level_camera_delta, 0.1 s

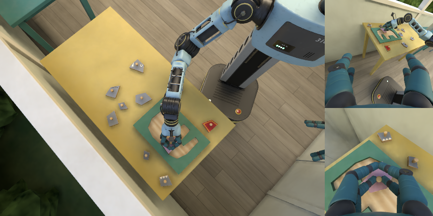R 31 906 30, 0 73 -68, -100 0 0, 0, tips 19 -6 128, 19 5 127, -19 12 130, -19 -12 130. L 555 729 42, -85 52 -5, -23 -30 92, 112, tips 19 66 131, 19 -66 131, -19 -66 131, -19 66 131. Base. Camera 976, -1 97 22, 100 1 0

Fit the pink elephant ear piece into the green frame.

R501506500t500511495i500484491m500476488r500524487 L500500500500500500500 B500500500
